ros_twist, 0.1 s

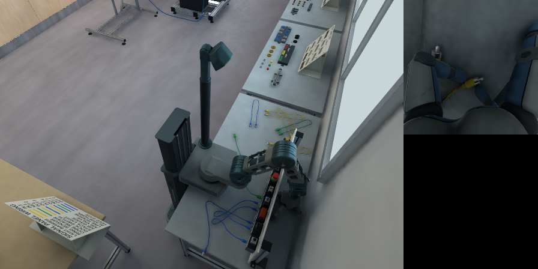R 518 50 -8, 0 0 -100, 92 -39 0, 30, tips 0 -24 128, 127 0 135, 0 24 128, -127 0 135. Base. Camera 306 -610 1385, -27 53 -81, 90 44 -1

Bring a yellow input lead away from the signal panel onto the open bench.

twist: {linear: {x: 0.000, y: 0.000, z: -0.027}, angular: {x: 0.00, y: 0.00, z: 0.00}}
gripper: {position: 0.030}
thumb: {thumb_x: 0.000, thumb_y: 0.000, thumb_z: 0.000}
index: {index_x: 0.000, index_y: 0.000, index_z: 0.000}
middle: {middle_x: 0.000, middle_y: 0.000, middle_z: 0.000}
ring: {ring_x: 0.000, ring_y: 0.000, ring_z: 0.000}
cmd_vel: {linear: {x: 0.000, y: 0.000}, angular: {z: 0.00}}
